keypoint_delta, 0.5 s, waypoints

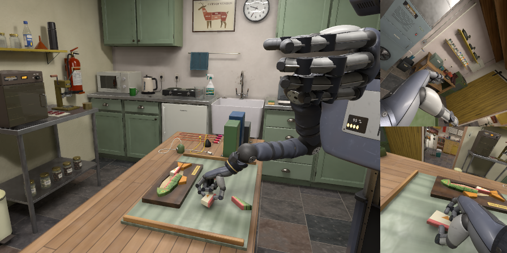R 74 503 850, -20 92 -34, -89 -3 46, 18, tips 17 23 107, 17 69 108, 7 44 69, -10 40 61, -21 40 55. L 105 -12 312, -99 1 13, 13 -12 98, 96, tips 15 12 123, 21 -106 124, 4 -106 125, -13 -107 122, -28 -104 102. Base. Camera 1358, 0 26 97, 100 -1 0

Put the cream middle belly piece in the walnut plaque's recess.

R458458543500500501507500495t500502499i500496499m500500498r500500498l500501499 L500500500 B500500500
